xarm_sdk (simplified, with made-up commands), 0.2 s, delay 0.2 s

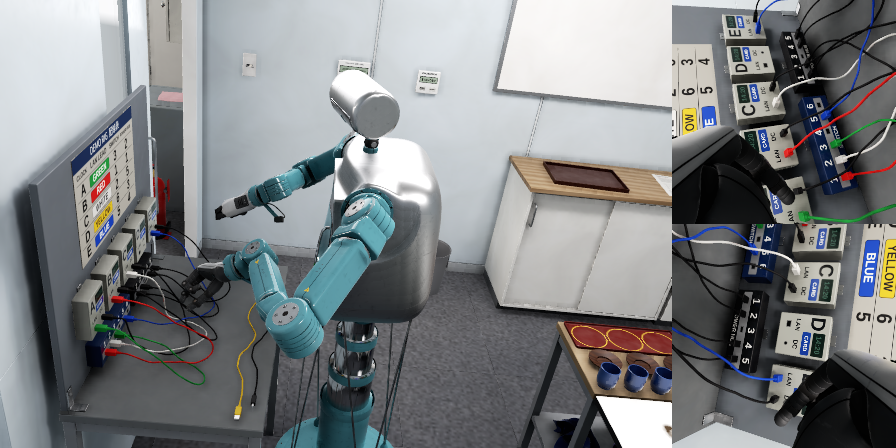R 433 -228 253, 39 -64 -66, 85 53 -1, 15, tips 15 26 124, 15 68 126, 6 43 74. L 448 230 249, 57 48 -67, -64 77 0, 11, tips 15 -28 125, 15 -65 126, 6 -43 74. Base. Camera 166 1444 1138, -4 -89 -46, -99 -1 10
right.set_servo_cartesian([433.4, -227.9, 252.5, -179.3, 48.4, 122.8])
right.set_gripper_position(129)
right.move_thumb(15.5, 26.1, 124.4)
right.move_index(15.1, 68.0, 125.8)
right.move_middle(6.3, 43.2, 74.1)
left.set_servo_cartesian([448.2, 229.6, 249.5, -180.0, 47.8, -139.9])
left.set_gripper_position(98)
left.move_thumb(15.1, -28.3, 124.5)
left.move_index(15.3, -65.2, 125.8)
left.move_middle(6.4, -43.5, 74.4)
base.move(0.0, 0.0, 0.0)

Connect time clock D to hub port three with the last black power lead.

right.set_servo_cartesian([433.2, -231.0, 251.9, -179.5, 48.3, 122.7])
right.set_gripper_position(128)
right.move_thumb(15.8, 25.8, 124.4)
right.move_index(14.9, 67.6, 125.8)
right.move_middle(6.2, 43.7, 73.6)
left.set_servo_cartesian([447.9, 226.6, 250.5, -180.2, 48.0, -140.0])
left.move_thumb(14.9, -28.4, 124.5)
left.move_index(15.1, -65.0, 125.8)
left.move_middle(6.1, -43.5, 74.8)
base.move(-0.9, -60.8, 0.0)
